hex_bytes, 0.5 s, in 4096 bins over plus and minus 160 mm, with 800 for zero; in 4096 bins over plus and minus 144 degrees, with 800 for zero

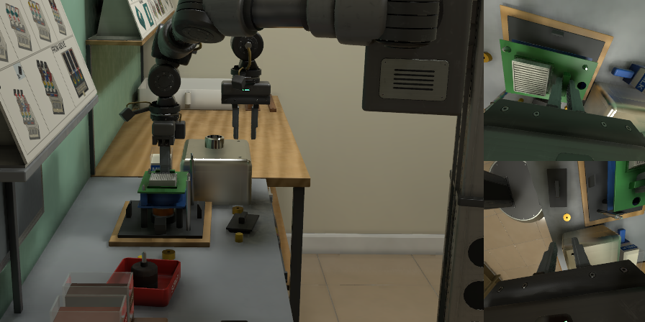R 13 383 1669, 0 100 0, -100 0 -3, 29. L -165 456 1597, 0 100 0, -2 0 100, 11. Base. Camera 1333, 0 26 97, 100 -2 0

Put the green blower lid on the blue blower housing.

82180181B800800800BC38047FD7E5800800800C84800800800
